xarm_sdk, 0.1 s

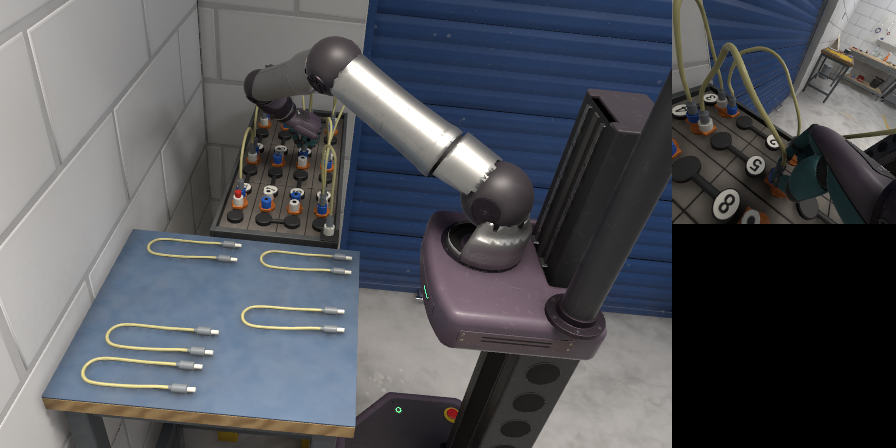R 411 -514 59, 4 -30 -95, -98 -18 1, 2, tips 17 35 124, 16 59 125, 7 45 62, -10 43 56, -22 42 51. Base. Camera 332 763 792, -2 -79 -61, -100 -5 9
arm.set_servo_cartesian([411.0, -514.0, 59.2, 179.2, -17.4, -79.6])
arm.set_gripper_position(15)
arm.move_thumb(17.4, 35.3, 123.7)
arm.move_index(16.5, 59.2, 125.0)
arm.move_middle(6.8, 44.9, 62.5)
arm.move_ring(-10.0, 43.2, 55.5)
arm.move_little(-22.1, 41.9, 51.0)
base.move(0.0, 0.0, 0.0)

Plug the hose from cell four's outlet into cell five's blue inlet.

arm.set_servo_cartesian([410.7, -512.7, 48.9, 179.2, -16.9, -79.7])
arm.set_gripper_position(0)
arm.move_thumb(18.8, 52.1, 117.8)
arm.move_index(18.7, 42.4, 118.9)
arm.move_middle(6.8, 44.9, 62.8)
arm.move_ring(-9.9, 42.7, 55.6)
arm.move_little(-21.7, 41.9, 51.1)
